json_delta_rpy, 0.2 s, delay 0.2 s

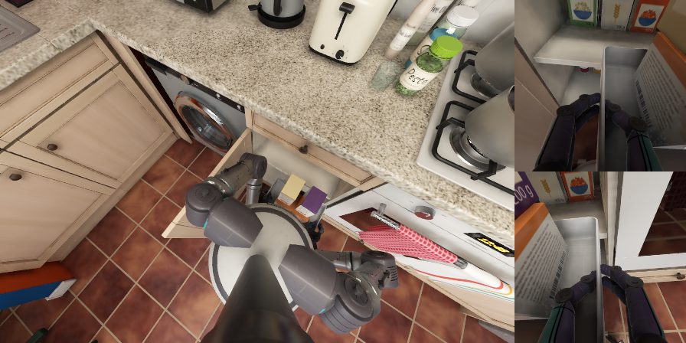R 227 -161 505, 87 1 -50, 0 -100 -1, 0, tips 0 -5 96, 8 4 97, -8 4 96. L 228 98 506, 87 0 -49, 0 -100 0, 0, tips 0 6 96, 8 -4 96, -8 -4 97. Camera 28 30 1307, 30 20 -93, 55 -84 0

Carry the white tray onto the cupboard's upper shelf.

{"right": {"position": {"x": -0.3, "y": 0.1, "z": -11.8}}, "left": {"position": {"x": 0.0, "y": -0.2, "z": -12.0}}}
